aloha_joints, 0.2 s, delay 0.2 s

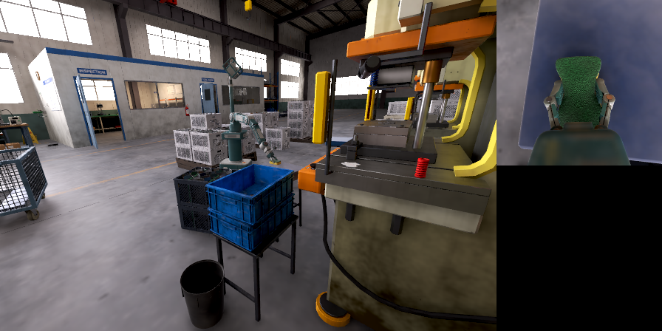R joints 47 86 50 87 13 79, 585 -533 622, 62 -33 -71, -46 -89 1, 45. Base. Camera 833 -2446 1174, -25 92 -29, 97 25 -4
[0.814, 1.505, 0.865, 1.517, 0.229, 1.379, 0.64, 0.000, 0.000, 0.000]

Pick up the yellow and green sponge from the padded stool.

[0.813, 1.508, 0.863, 1.519, 0.228, 1.378, 0.46, 0.000, 0.000, 0.000]
